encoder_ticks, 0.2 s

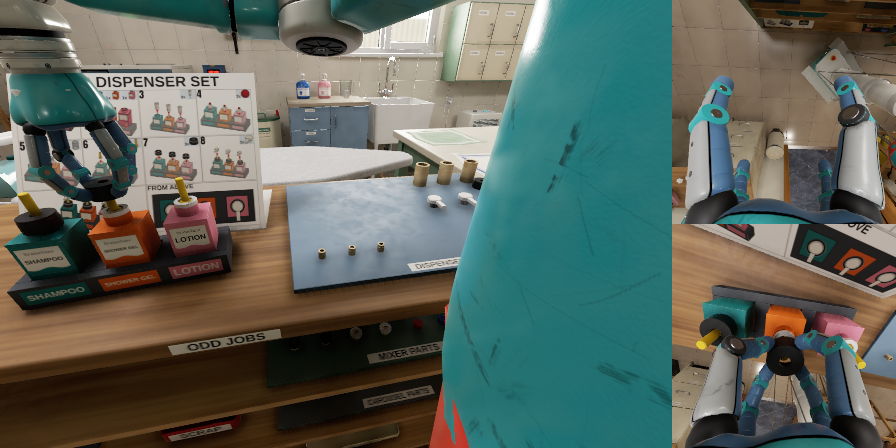R joints 72 37 -58 74 77 -95 -145, 546 -188 146, 0 0 -100, -97 -22 0, 34, tips 0 -23 123, 25 0 123, 0 24 123, -23 0 122. L joints 80 67 -51 103 -78 108 -34, 436 285 323, 0 0 -100, 0 -100 0, 126, tips 0 73 123, 73 0 123, 0 -73 123, -73 0 123. Torso joints 543. Base. Head -58 31. Camera 124 -76 280, 45 -73 -52, -85 -53 0
2864,2471,1383,2894,2926,963,399,34,0,-23,123,25,0,123,0,24,123,-23,0,122,2961,2808,1467,3223,1157,3276,1666,126,0,73,123,73,0,123,0,-73,123,-73,0,123,543,0,0,2048,1388,2401

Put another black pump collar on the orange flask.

2860,2469,1380,2891,2922,969,397,19,0,-14,119,11,0,117,1,9,117,-10,0,117,2961,2808,1467,3223,1157,3276,1666,126,0,73,123,73,0,123,0,-73,123,-73,0,123,543,0,0,2048,1388,2401
